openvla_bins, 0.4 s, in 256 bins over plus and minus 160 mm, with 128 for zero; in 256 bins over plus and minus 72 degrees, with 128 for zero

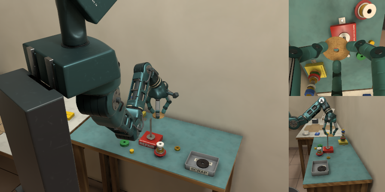R 64 77 1431, 2 87 49, -90 23 -36, 40, tips 0 -28 152, 25 14 152, -24 14 152. Base. Camera 949, -2 -87 -50

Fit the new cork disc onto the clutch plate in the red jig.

106 130 122 128 128 128 43 128 128 128 128 128 128 128 128 128 128 128 128
